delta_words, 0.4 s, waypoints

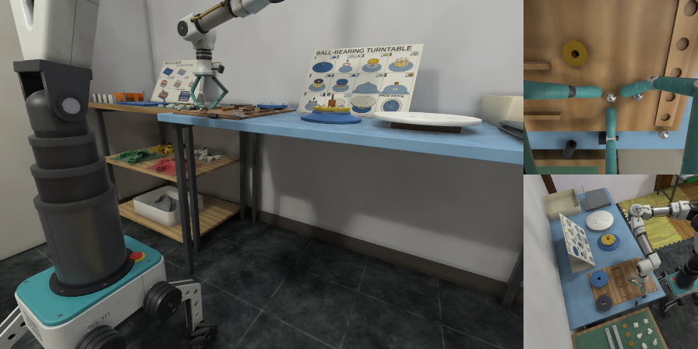R -220 105 1035, 0 100 0, -88 0 -48, 28, tips 0 -20 167, 18 10 167, -17 10 167. Base. Camera 879, 1 33 94, 100 -2 0

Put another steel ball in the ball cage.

R right 1 down 2 near 1 tipaway 0 close 1t500500500i500500500m501500500 B500500500
